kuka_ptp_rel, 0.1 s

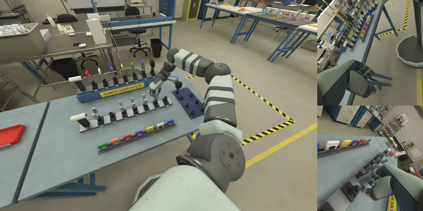R joints 113 61 65 74 68 -44 -145, 492 -357 116, 0 0 -100, 24 97 0, 12, tips 13 27 104, 17 51 105, 4 52 104, -11 50 102. L joints 157 26 -90 115 -65 -47 -100, 197 481 159, -8 9 -99, -61 79 12, 30, tips 13 -18 104, 17 -60 105, 3 -60 105, -11 -61 103. Torso joints 714. Base. Head -41 50. Camera 111 -50 602, 48 -42 -77, -66 -75 0

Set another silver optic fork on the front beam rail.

R: PTP_REL {A1 -1.20, A2 0.22, A3 -0.13, A4 -0.04, A5 -1.35, A6 -0.10, A7 0.05}
R: GRIP(0.0)
R: SET_thumb({thumb_x -1.2, thumb_y -1.1, thumb_z 0.0})
L: GRIP(29.5)
